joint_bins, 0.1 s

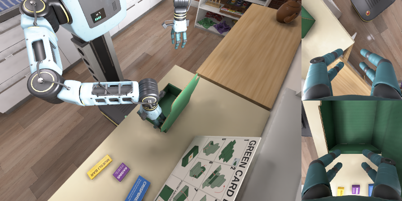R joints 68 38 -80 83 74 -84 42, 522 -191 826, 0 1 -100, 100 2 0, 49, tips 18 -33 131, 19 32 131, -19 33 131, -19 -32 131. L joints 109 74 -122 133 82 -69 19, 372 240 894, 10 -9 -99, -76 63 -13, 39, tips 19 28 131, 19 -28 131, -19 -27 131, -19 28 131. Torso joints 680. Base. Camera 718 -396 1443, -36 39 -85, 78 62 -5

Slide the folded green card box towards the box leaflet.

133 134 126 137 132 126 130 128 128 126 128 128 130 128 128 130 128 128 126 128 128 129 128 129 127 127 128 90 128 128 128 128 128 128 128 128 128 128 128 128 128 128 128 128
